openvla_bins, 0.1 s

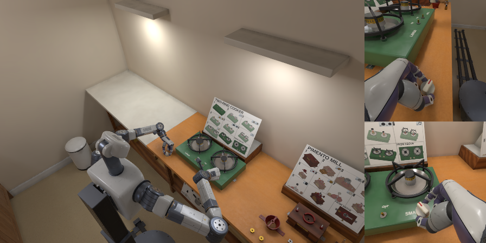R 196 339 1620, -4 25 97, 97 -24 10, 17, tips 15 23 124, 15 66 125, 7 45 64, -10 43 57, -22 41 52. L -118 257 1938, -10 99 12, -94 -14 32, 16, tips 16 -25 124, 15 -67 125, 7 -45 65, -10 -42 57, -22 -41 52. Base. Camera 2323, -11 -75 -66

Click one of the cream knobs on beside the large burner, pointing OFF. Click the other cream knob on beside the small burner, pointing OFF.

122 121 138 130 139 138 5 128 129 128 128 127 128 128 128 128 128 128 128 128 128 128 128 128 128 128 128 128 3 128 128 128 128 128 128 128 128 128 128 128 128 128 128 128 128 128 128
